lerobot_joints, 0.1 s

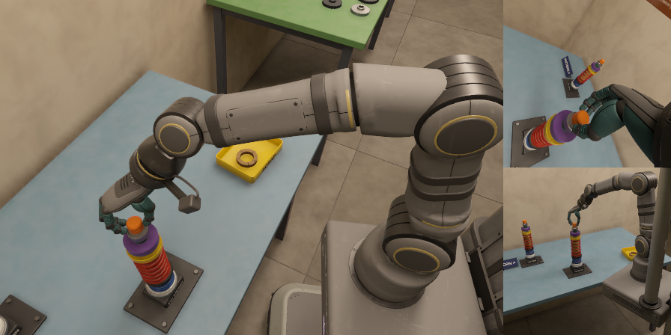R joints 17 7 16 104 19 36 -34, 522 37 324, 0 1 -100, 94 33 0, 24, tips 13 19 104, 20 55 105, 5 55 105. Torso joints 534. Base. Camera 320 298 852, 4 -60 -80, -99 -11 4
{"j1.pos": 17.1, "j2.pos": 7.0, "j3.pos": 16.1, "j4.pos": 104.1, "j5.pos": 19.4, "j6.pos": 35.7, "j7.pos": -33.6, "grip.pos": 30, "thumb_x.pos": 12.7, "thumb_y.pos": 18.8, "thumb_z.pos": 104.4, "index_x.pos": 20.4, "index_y.pos": 55.3, "index_z.pos": 105.3, "middle_x.pos": 5.3, "middle_y.pos": 55.4, "middle_z.pos": 104.8, "t1.pos": 534.2, "forward.pos": 0.0, "left.pos": 0.0, "turn_left.pos": 0.0}

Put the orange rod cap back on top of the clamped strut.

{"j1.pos": 17.2, "j2.pos": 6.8, "j3.pos": 16.1, "j4.pos": 104.3, "j5.pos": 19.5, "j6.pos": 35.8, "j7.pos": -33.7, "grip.pos": 37, "thumb_x.pos": 12.7, "thumb_y.pos": 15.2, "thumb_z.pos": 104.4, "index_x.pos": 20.3, "index_y.pos": 58.3, "index_z.pos": 105.3, "middle_x.pos": 5.3, "middle_y.pos": 58.4, "middle_z.pos": 104.8, "t1.pos": 534.2, "forward.pos": 0.0, "left.pos": 0.0, "turn_left.pos": 0.0}
